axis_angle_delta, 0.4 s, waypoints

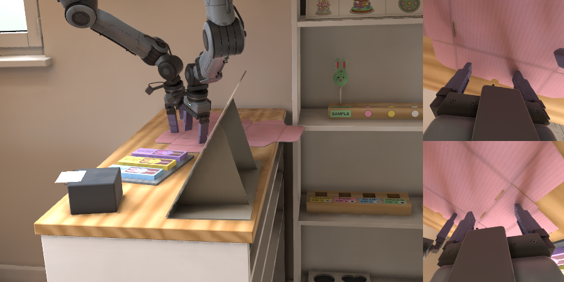R 342 -106 26, 16 15 -98, -70 -68 -22, 91. L 474 -9 26, 21 -1 -98, -98 3 -21, 94. Base. Camera -1436 -648 534, 93 25 -28, 25 -97 -5

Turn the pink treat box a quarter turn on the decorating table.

right position: 0.0 3.9 -0.5; rotation: 0.71 -0.42 -0.57 1.3; gripper: 9.1
left position: 0.3 3.9 -0.7; rotation: 0.46 -0.65 -0.61 1.4; gripper: 9.4
base: 0.0 0.0 0.0
